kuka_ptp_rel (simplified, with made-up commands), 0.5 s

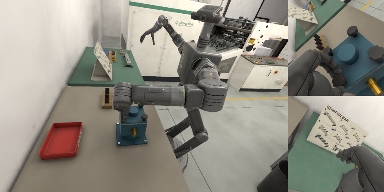R joints 112 91 -74 124 -89 91 -146, 332 -384 365, 0 0 -100, 100 0 0, 96, tips 15 -12 123, 21 106 124, 4 106 125, -13 107 122, -28 104 102. L joints 109 74 -117 77 134 -77 -85, 421 437 182, 0 0 -100, -16 99 0, 23, tips 14 -26 124, 24 -64 125, 6 -64 125, -10 -43 56, -22 -42 51. Torso joints 385. Base. Camera 374 945 641, -5 -84 -54, -99 -2 13

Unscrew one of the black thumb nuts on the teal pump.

R: PTP_REL {A1 -0.03, A2 -0.01, A3 -0.02, A4 -0.05, A5 -0.02, A6 -0.03, A7 -0.04}
L: PTP_REL {A1 3.83, A2 14.22, A3 1.98, A4 23.66, A5 -31.91, A6 23.00, A7 63.64}
L: GRIP(8.2)
L: SET_thumb({thumb_x 1.2, thumb_y -1.6, thumb_z -0.9})
L: SET_index({index_x 0.0, index_y 1.1, index_z -0.2})
